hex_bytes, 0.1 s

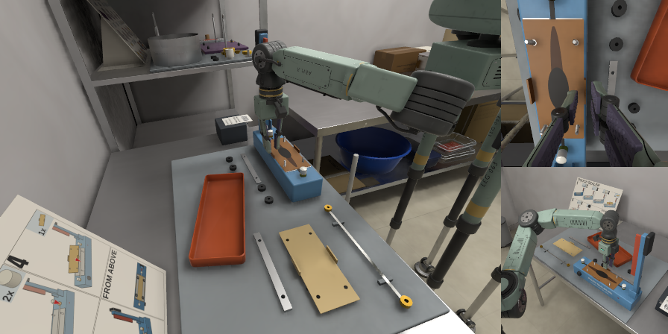R 43 362 672, 0 100 0, -96 0 -28, 18. Base. Camera 1281, -3 55 84, 100 6 0

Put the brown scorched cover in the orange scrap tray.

7FE7FE875800800800D91800800800
